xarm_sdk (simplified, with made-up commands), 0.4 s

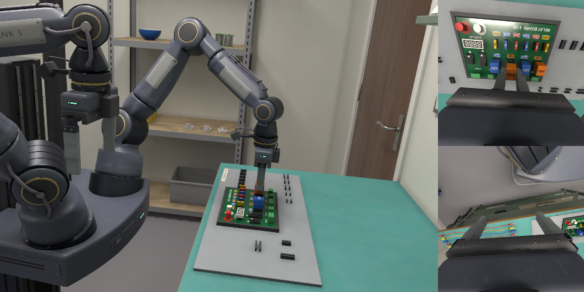R 220 -261 282, 0 0 -100, 0 100 0, 110. L 485 202 82, -1 0 -100, -9 100 0, 20. Base. Camera 570 -862 526, -19 93 -30, 97 22 7
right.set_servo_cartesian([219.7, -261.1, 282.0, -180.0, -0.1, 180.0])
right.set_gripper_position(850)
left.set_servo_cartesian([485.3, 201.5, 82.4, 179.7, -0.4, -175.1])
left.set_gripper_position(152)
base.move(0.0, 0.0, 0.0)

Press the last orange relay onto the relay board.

right.set_servo_cartesian([219.2, -260.7, 282.2, -179.9, 0.0, 180.0])
left.set_servo_cartesian([485.9, 199.3, 67.4, 179.9, 0.2, -174.5])
left.set_gripper_position(0)
base.move(-0.1, 0.0, 0.0)
